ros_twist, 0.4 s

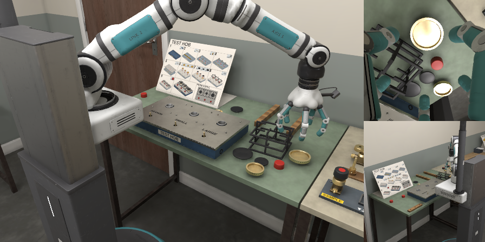R 501 -510 134, 0 0 -100, -98 19 0, 108, tips 0 -62 146, 59 -19 147, 37 50 147, -36 50 147, -59 -19 147. Base. Camera -418 -760 632, 68 57 -47, 63 -77 -3

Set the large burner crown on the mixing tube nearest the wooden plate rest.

twist: {linear: {x: 0.021, y: -0.081, z: -0.095}, angular: {x: 0.00, y: 0.00, z: -0.04}}
gripper: {position: 0.108}
thumb: {thumb_x: 0.000, thumb_y: 0.000, thumb_z: 0.000}
index: {index_x: 0.000, index_y: 0.000, index_z: 0.000}
middle: {middle_x: 0.000, middle_y: 0.000, middle_z: 0.000}
ring: {ring_x: 0.000, ring_y: 0.000, ring_z: 0.000}
little: {little_x: 0.000, little_y: 0.000, little_z: 0.000}
cmd_vel: {linear: {x: 0.000, y: 0.000}, angular: {z: 0.000}}
